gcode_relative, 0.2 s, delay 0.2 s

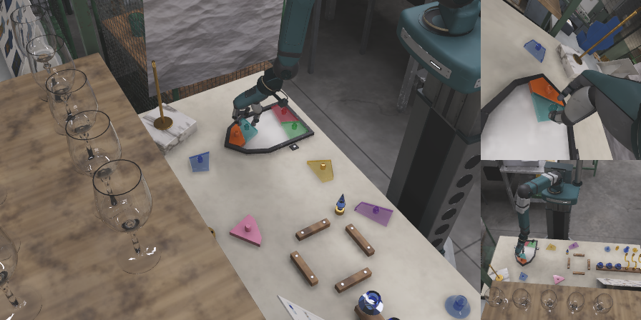R 541 -204 48, -1 -2 -100, 92 -39 0, 16, tips 15 25 124, 15 69 125, 6 43 69. Camera 989 911 1151, -24 -64 -73, -93 37 -1

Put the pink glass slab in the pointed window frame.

G91 G1 X19.9 Y51.2 Z10.1 A-1.8 B0.1 C8.3 S16.0
M100 (middle) 0.0 -0.4 1.3
